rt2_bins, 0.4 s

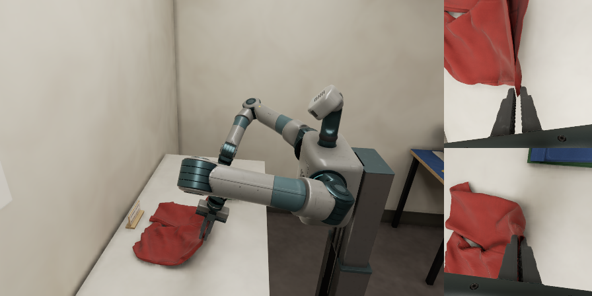R 508 -294 976, 27 0 -96, -96 0 -27, 3. L 509 51 977, 27 0 -96, -96 0 -27, 10. Base. Camera 347 1053 1869, 8 -90 -42, -99 -10 3

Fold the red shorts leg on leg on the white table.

0 89 132 93 128 136 128 253 90 132 93 128 137 128 243 128 128 128
